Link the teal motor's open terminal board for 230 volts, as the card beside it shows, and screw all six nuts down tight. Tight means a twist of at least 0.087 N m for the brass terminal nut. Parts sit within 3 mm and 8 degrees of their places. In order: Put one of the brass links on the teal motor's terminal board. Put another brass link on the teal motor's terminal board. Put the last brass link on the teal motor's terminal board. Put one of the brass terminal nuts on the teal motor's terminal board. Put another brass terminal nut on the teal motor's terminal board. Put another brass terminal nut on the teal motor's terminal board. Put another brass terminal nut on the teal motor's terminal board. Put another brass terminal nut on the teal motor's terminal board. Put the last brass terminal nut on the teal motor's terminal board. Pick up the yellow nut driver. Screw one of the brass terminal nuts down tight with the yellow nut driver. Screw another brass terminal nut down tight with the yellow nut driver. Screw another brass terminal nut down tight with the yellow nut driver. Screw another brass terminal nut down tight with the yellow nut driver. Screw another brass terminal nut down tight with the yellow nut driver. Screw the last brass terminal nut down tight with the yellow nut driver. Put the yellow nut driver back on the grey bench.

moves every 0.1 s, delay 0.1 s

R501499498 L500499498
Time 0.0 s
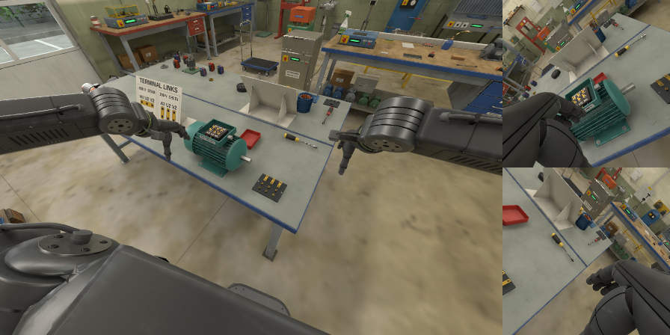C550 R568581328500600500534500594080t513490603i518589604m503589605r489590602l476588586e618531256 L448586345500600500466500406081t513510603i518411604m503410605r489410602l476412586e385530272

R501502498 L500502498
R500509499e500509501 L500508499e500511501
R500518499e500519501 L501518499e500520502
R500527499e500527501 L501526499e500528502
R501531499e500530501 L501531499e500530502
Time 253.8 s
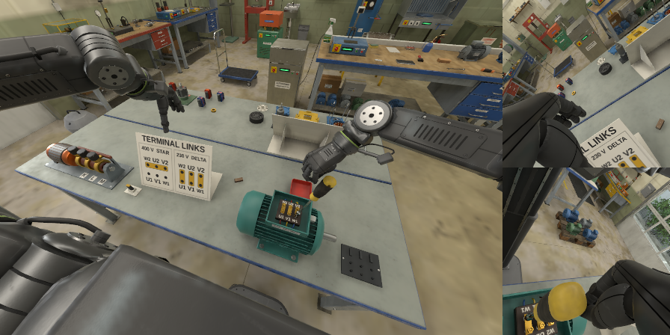C550 R550594318499600506406501465000t510543602i517539604m504546605r489542602l477544592e613541266 L450565351500600500487500401081t513510603i518411604m503410605r489410602l476412586e390522278

Ri500489494
Rt506519490
Rt507522488i499488494m502491496
R500498500500501500500t507521487
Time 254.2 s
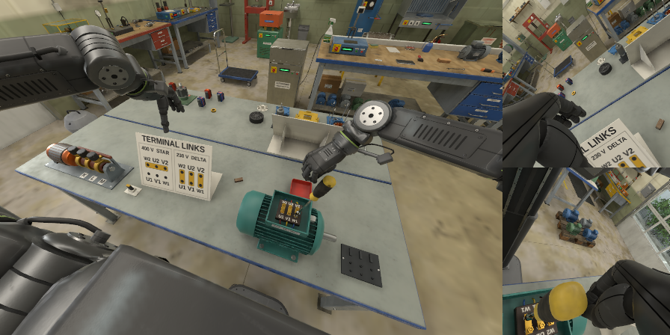C550 R550594318499600506406501465000t509544602i517538604m502546605r489542602l477544592e613541266 L450565351500600500487500401081t513510603i518411604m503410605r489410602l476412586e390522278

R499495503500504501500
R499489506500507503500t505518490i499490495m500491496
R499480506499511505500t505518490
R501473504499513507500t506519489i499489494
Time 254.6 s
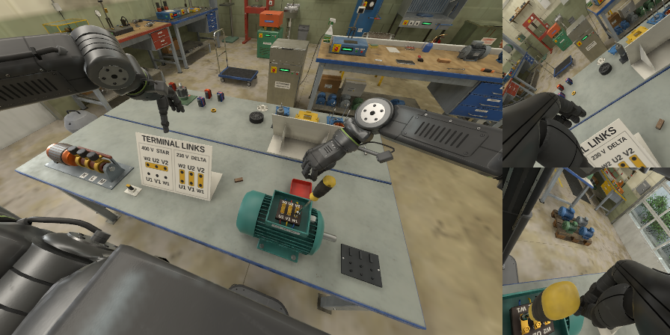C550 R549592320497600506405499470000t510544602i517538604m503546606r489542602l477544592e613540266 L450565351500600500487500401081t513510603i518411604m503410605r489410602l476412586e390522278

R504468500499514507500t506520488m501491495
R509467494499514507500i499489494
R513469488499514507500t507521487i499489494e517489475
R518476483499514507500
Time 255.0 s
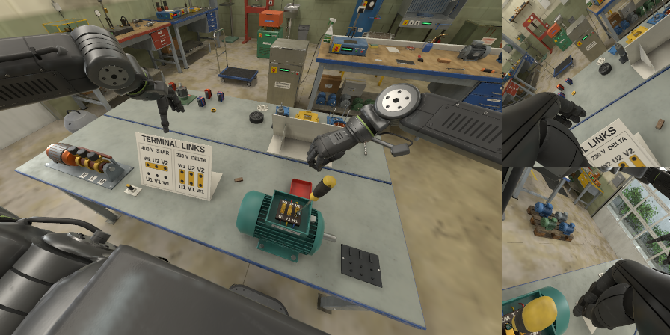C550 R551582320490599505401491486000t510544601i517537603m502546605r489542602l477544592e616538262 L450565351500600500487500401081t513510603i518411604m503410605r489410602l476412586e390522278

R521483478499514507500t506520488
R521491478498513507500
R518496481498512506500
R512500487499509504500
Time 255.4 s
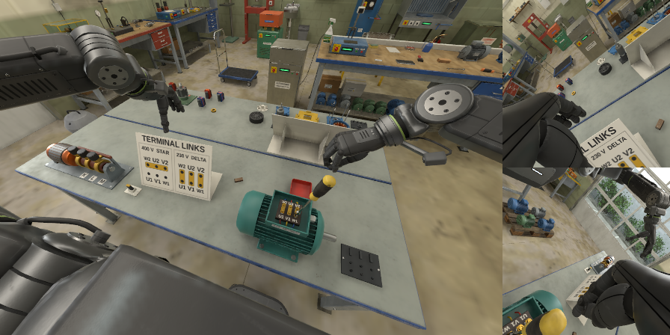C550 R556576315484599507401484501000t510545601i518536603m502546605r489542602l477544592e623537250 L450565351500600500487500401081t513510603i518411604m503410605r489410602l476412586e389522278

R506501493
hold
R500500498
hold
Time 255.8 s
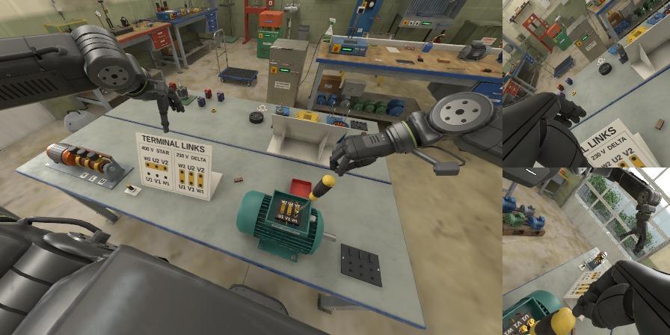C550 R559576312481598507402481509000t510545601i518536603m502546605r489542602l477544592e626538245 L450565352500600500487500401081t513510603i518411604m503410605r489410602l476412586e389522278

hold
hold
R501499498500500501500
hold
hold
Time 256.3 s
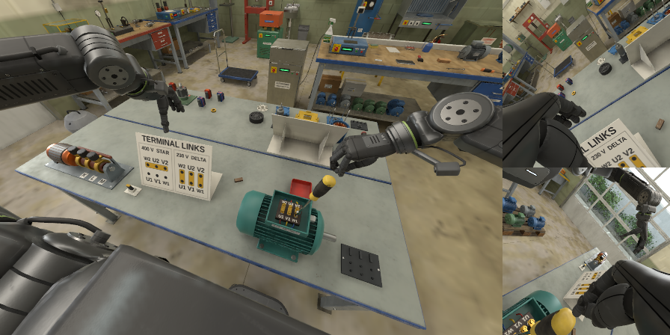C550 R559576311481598507402481509000t510545601i518536603m502546605r489542602l477544592e626538244 L450565351500600500487500401081t513510603i518411604m503410605r489410602l476412586e389522278

hold
Rt504495500i499505501m501506499r501506500l500505500
Rt505484504m501506500l498511502
R500499498t505480504i499506501m501506499r501506500l498511502
Rt505477505m501508501r501508501l499511501
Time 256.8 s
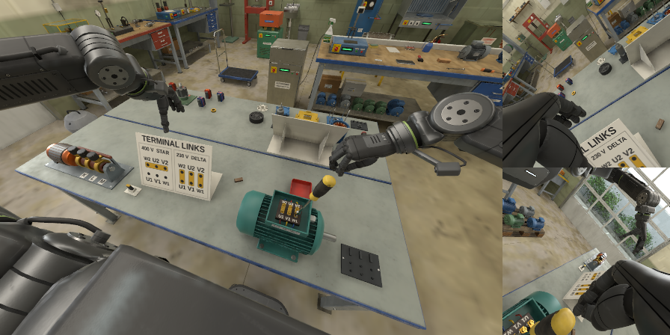C550 R559576311480598507402480509000t510543601i517538603m503550605r490546602l476549592e626538244 L450565351500600500487500401081t513510603i518411604m503410605r489410602l476412586e389522278

Rt505477504i500506501m500508501r500508501l500511500
Rt505476503m500509501r500508501l500512499
Rt500479499i500506501m500508500r500508501l501512499
Ri500508502m500509500r500509500l502512498
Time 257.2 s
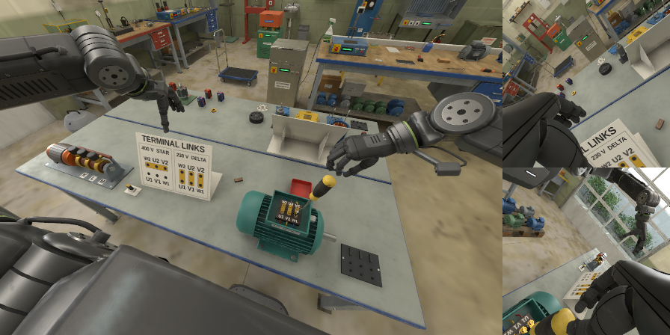C550 R559576311480598507402480509016t513521606i517542603m504558606r491554603l475561593e626538244 L450565351500600500487500401081t513510603i518411604m503410605r489410602l476412586e389522278

Ri500508502m500509500r499508500l502511497
Ri500509502m500509500r499508500l500511496
Ri500508501m500508500r499509499l499510496
Ri500508501r500509499l498510496
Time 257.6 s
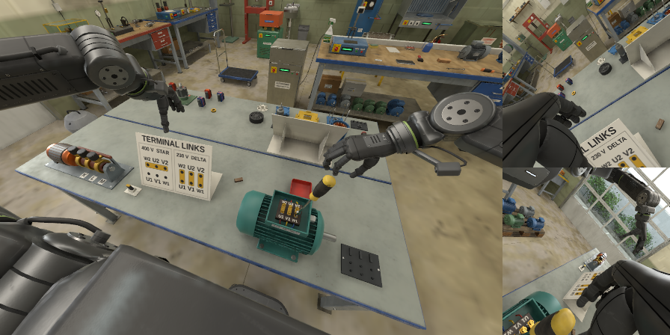C550 R559576311480598507402480509044t513504604i517551605m504570606r490565603l477578590e626538244 L450565351500600500487500401081t513510603i518411604m503410605r489410602l476412586e389522278

Ri500508500r500508499l498509495
Rt500505500i501514499m500496499r500500499l501491503
Rr500497500l502486506
Rm500496500
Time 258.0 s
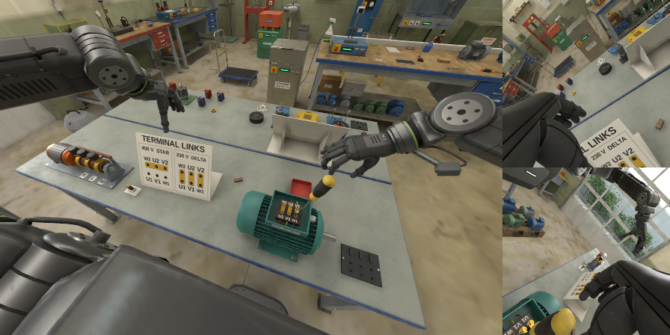C550 R559576311480598507402480509052t513504604i517563606m504574605r490574602l475586586e626538244 L450565351500600500487500401081t513510603i518411604m503410605r489410602l476412586e389522278

Rl501494502
hold
hold
R499505498
R498511498
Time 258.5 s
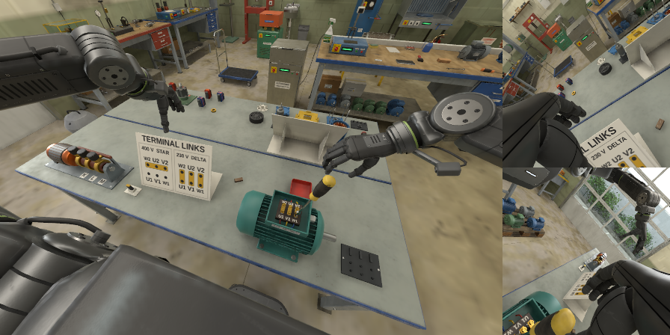C550 R559576311480598507402480509050t513508604i518571605m504570605r490571602l477573592e626538244 L450565351500600500487500401081t513510603i518411604m503410605r489410602l476412586e389522278

R496521498
R494529499
R492537499e498512507
R491541499e497514509
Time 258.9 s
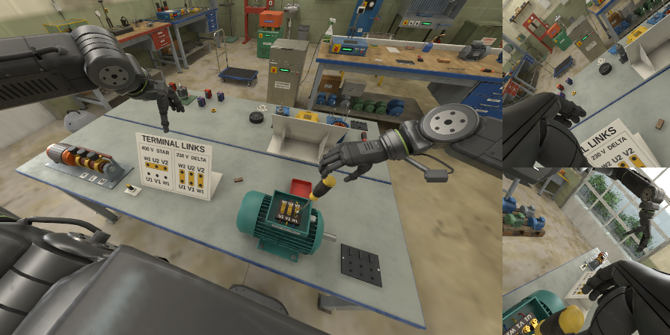C550 R558582311480598507402480509050t513508604i518571605m504570605r490571602l477573592e626541245 L450565351500600500487500401081t513510603i518411604m503410605r489410602l476412586e389522278

R492537498e497512508
R494529498500500500500
R496519498
R497512498
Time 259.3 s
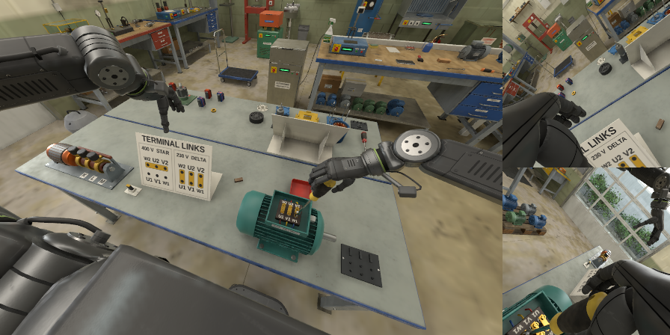C550 R555595311480598506402480509050t513508604i518571605m504570605r490571602l477573592e625545247 L450565351500600500487500401081t513510603i518411604m503410605r489410602l476412586e389522278

R498508498
R499505498
hold
R500501499
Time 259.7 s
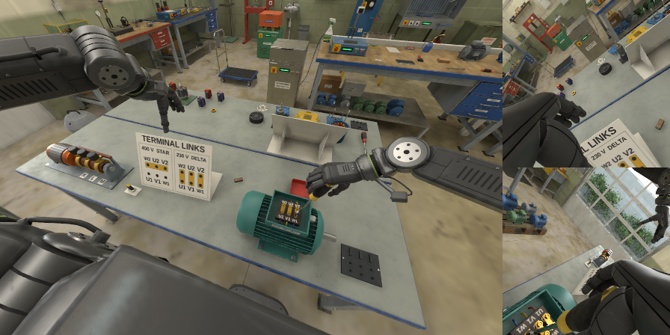C550 R554599311480598506402480509050t513508604i518571605m504570605r490571602l477573592e625547248 L450565351500600500487500401081t513510603i518411604m503410605r489410602l476412586e389522278

hold
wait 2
R500499499t500503500i500497500m500497500r500497500l500497500
R500499500t500506500i500494500m500495500r500495500l500495500
Rm500495500
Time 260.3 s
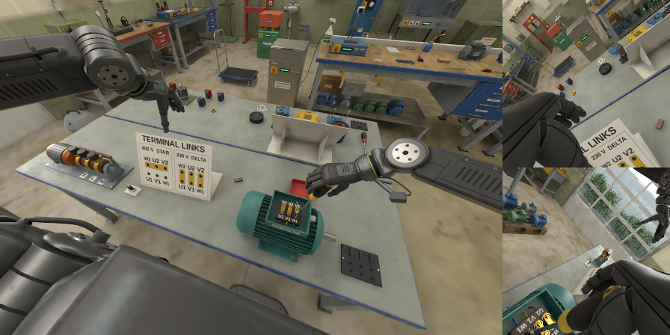C550 R554599311480598506402480509049t513508604i518570605m504570605r490570602l477572592e625547248 L450565351500600500487500401081t513510603i518411604m503410605r489410602l476412586e389522278

Rt500505500i500495500m500495500r500495500l500496500
Rt500504500i500495500m500495500r500495500l500496500
Rt500504500m500495500r500495500l500496500
Rt500503500i500496500m500495500r500495500l500496500
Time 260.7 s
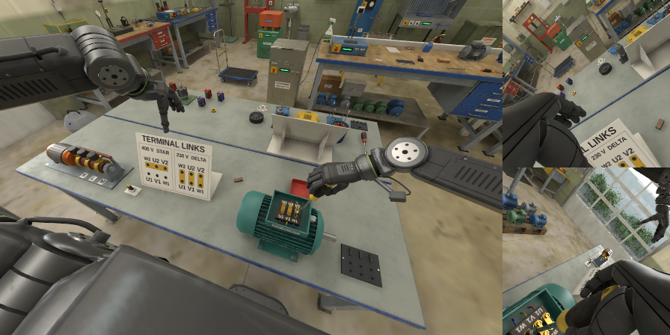C550 R554599312480598506402480509036t513515604i518563605m504563605r490564602l477566592e625547248 L450565351500600500487500401081t513510603i518411604m503410605r489410602l476412586e389522278

Rt500504500i500496500m500495500r500494500l500496500
Ri500496500m500495500r500494500l500496500
Rt500504500i500496500m500495500r500494500l500495500
Rt500499500i500496500m500499499r500494500l500495500
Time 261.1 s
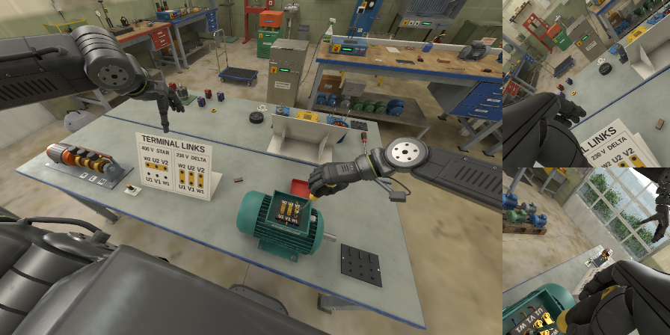C550 R554599312480598506402480509028t513518604i518559605m504558606r490558602l477562592e625547248 L450565351500600500487500401081t513510603i518411604m503410605r489410602l476412586e389522278

Ri500496500m500500499r500494500l500495500
Ri500498500r500494500l500495500
Rt500512498i500497499m500496499r500499500l500496500
Rt502523494i500493497m500493498
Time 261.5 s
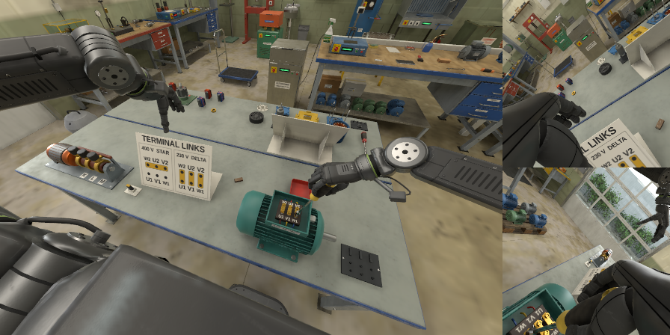C550 R554599312480598506402480509027t513516605i518555605m504557605r490550603l477555592e625547248 L450565351500600500487500401081t513510603i518411604m503410605r489410602l476412586e389522278

Rt502523493i500491497
Ri499490497m500492498l500499500
Rt501520494i499489497m500491497
Rt501520494i499488497
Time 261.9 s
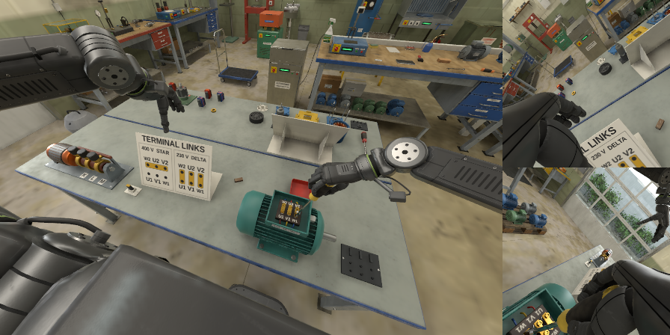C550 R554599312480598506402480509023t513521604i518556605m503557605r490551603l477553592e625547248 L450565351500600500487500401081t513510603i518411604m503410605r489410602l476412586e389522278

Rt501521493i500487496m501490496
Rt501522493m501490497
hold
R501498498t502523493
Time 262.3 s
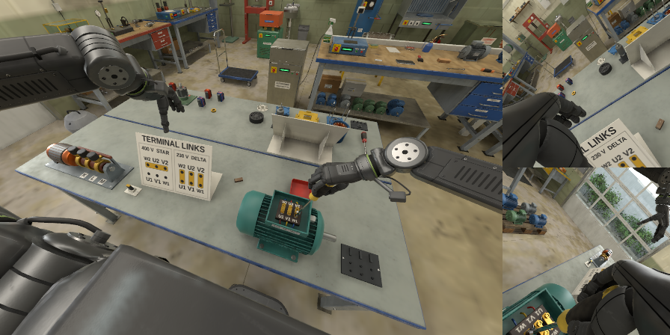C550 R554599312480598506402480509022t513521604i518555605m503557605r490551603l477552592e625547248 L450565351500600500487500401081t513510603i518411604m503410605r489410602l476412586e389522278

R502496498t502524492
R502491498i498487496m500489496
R503486498t502525491
R503484498
R503488499t502527490i500485495
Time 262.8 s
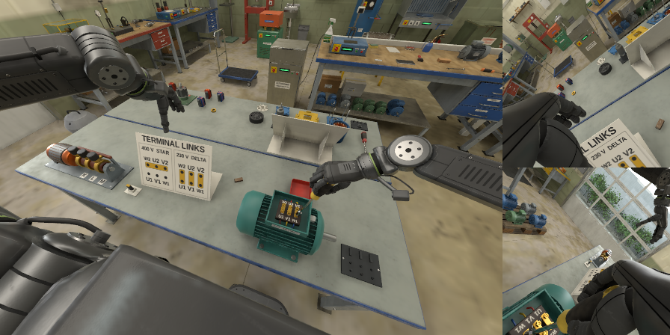C550 R554598312480598506402480509022t513521604i518555605m503557606r490551603l477552592e625546247 L450565351500600500487500401081t513510603i518411604m503410605r489410602l476412586e389522278

Rm501488495
Ri500484494
hold
hold
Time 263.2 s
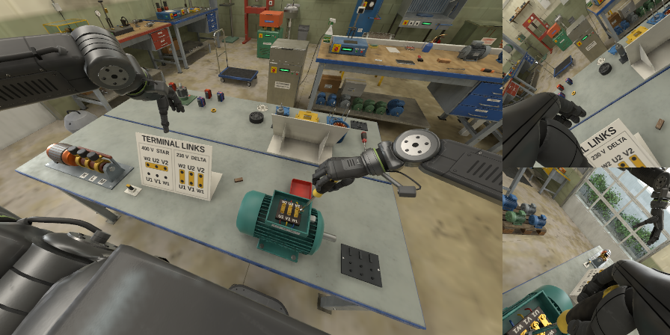C550 R555594312480598506402480509022t513521604i518555605m503557605r490551603l477552592e625545247 L450565351500600500487500401081t513510603i518411604m503410605r489410602l476412586e389522278

R496499504500493497500
R491498509501486494500
R486497514502477491500i498486495r500496498e477492539
R483497515503472489500e471491544
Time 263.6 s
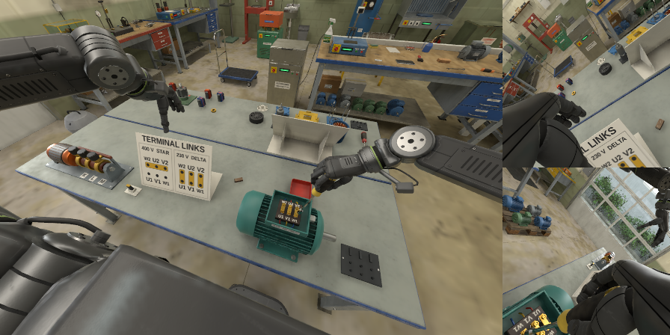C550 R554594313483598505402483502021t514521604i519554605m502557605r490551603l477552592e623545251 L450565351500600500487500401081t513510603i518411604m503410605r489410602l476412586e389522278

R483497512503472489500e470491541
R485497507502477490500e474492532
R491498502501485494500e483494519
R496499499501493497500
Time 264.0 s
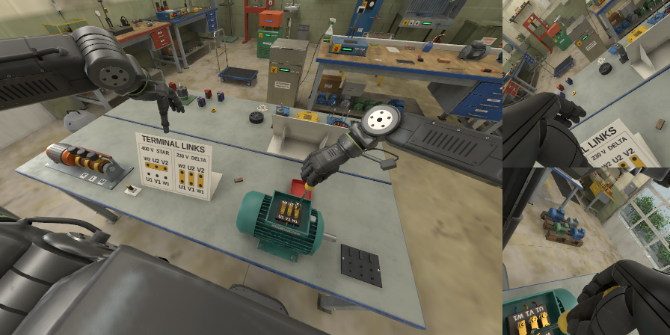C550 R550594317492600504404494474021t514521604i518554605m502556605r489549602l477552592e614542264 L450565351500600500487500401081t513510603i518411604m503410605r489410602l476412586e390522278

R500499498t500526490m502488495
hold
hold
R501504498500500499500
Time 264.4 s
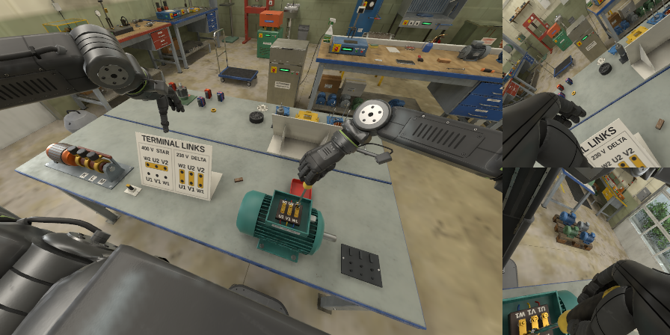C550 R548593318496600504406498465021t514521604i518554605m503556605r489549602l477552592e612541266 L450565351500600500487500401081t513510603i518411604m503410605r489410602l476412586e390522278

R501509498500500498500
R501511497
R501509498500504499500
R500505498500522499500t499526490r500498500
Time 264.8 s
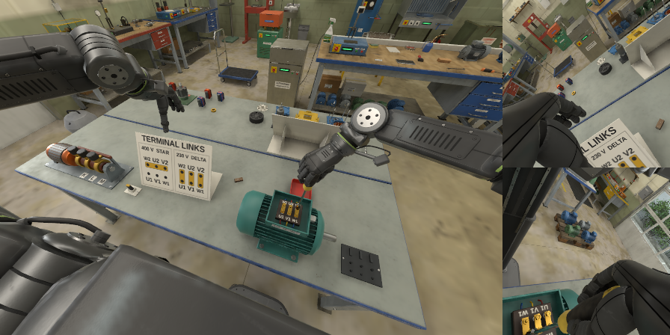C550 R548595318497600504406499465021t514521604i518554605m503556605r489549602l477552592e612542267 L450565351500600500487500401081t513510603i518411604m503410605r489410602l476412586e390522278

R499502498500543499500e517487478
R498499498501559500500
R498498497501564501500m501487495r501500500e512460474
R497498497501560501500
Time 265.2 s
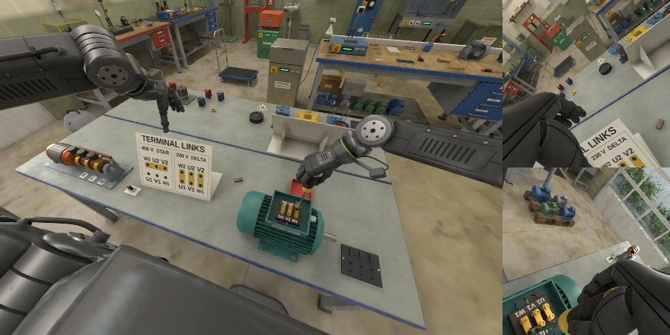C550 R548598318502600504400501504021t513521604i518554605m503557605r489549602l477552592e616539261 L450565351500600500487500401081t513510603i518411604m503410605r489410602l476412586e389522277

R497498498501553501500e489449493
R497498498500549501500e491470498
R497498499500551501500i499487496r500498499e497497503
R498498501501556501500
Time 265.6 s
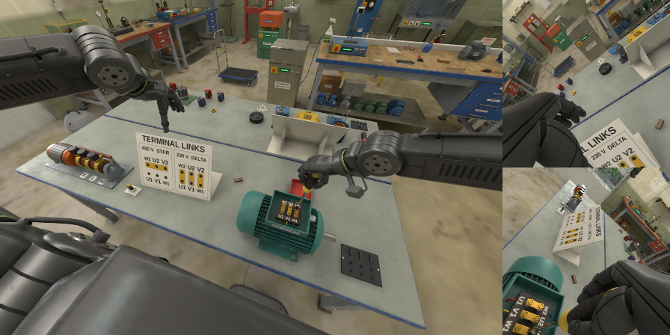C550 R547598318504600503424501565021t513521604i518554605m503557605r490550602l477552592e615524257 L450565351500600500487500401081t513510603i518411604m503410605r489410602l476412586e390522278

R499497502502562500500
R500497503503565500500e474501531
R499497503502567500500e459488538
R498498503501567499500e440468540
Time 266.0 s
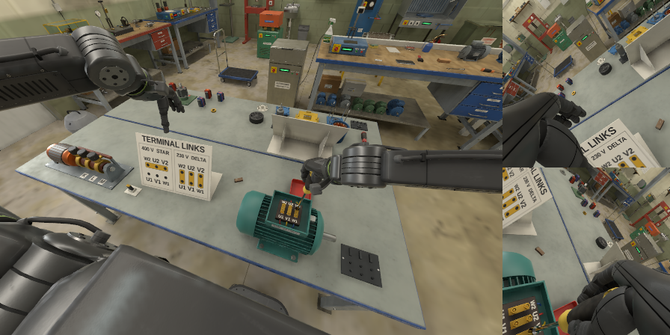C550 R547598318504600499483501599021t513521604i517554605m503557605r489550602l477552592e612527262 L450565351500600500487500401081t513510603i518411604m503410605r489410602l476412586e389522278

R499498502500567499500e426454535
R500497501500565498500e418449527
R502491500501548498500e433456512
R502485500501524498500e461469500
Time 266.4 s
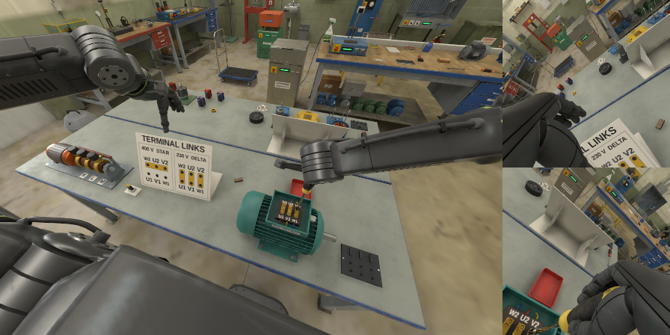C550 R547598319503600497557501582021t513521604i517554605m503557605r489550602l477552592e591514274 L450565351500600500487500401081t513510603i518411604m503410605r489410602l476412586e390522278

R502485498501490499500e499484490
R502491496500461499500e528496483
R502496495500443500500e544502476
R501499495500435500500
